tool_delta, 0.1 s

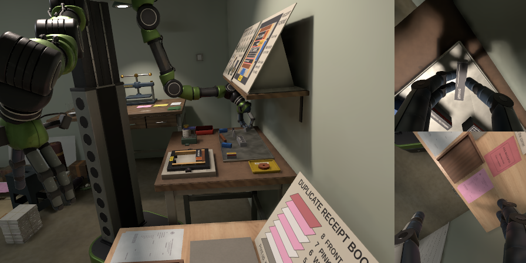R -311 219 425, 0 100 0, 86 0 -50, 126, tips 0 -75 146, 12 74 147, -12 74 147. L 272 429 1468, 20 98 -6, 69 -18 -71, 13, tips 0 16 145, 12 -14 146, -12 -14 146. Base. Camera 473, -2 29 96, 100 7 0

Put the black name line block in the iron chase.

R500500500 L490504474475516531487t500487495i500510496m500510496 B500500500
